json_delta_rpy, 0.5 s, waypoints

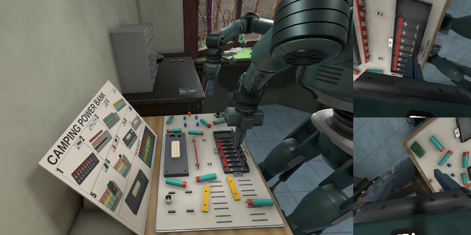R 353 -313 137, 0 0 -100, 35 94 0, 110. L 321 11 70, 5 -1 -100, -100 1 -5, 1. Base. Camera 530 539 499, 0 -86 -52, -100 3 -5

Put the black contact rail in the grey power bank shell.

{"right": {"position": {"x": 0.2, "y": 0.0, "z": 0.0}}, "left": {"position": {"x": -12.1, "y": 1.8, "z": -15.6}, "rotation": {"roll": 0.1, "pitch": 0.1, "yaw": 0.0}, "grip": 0.00}}
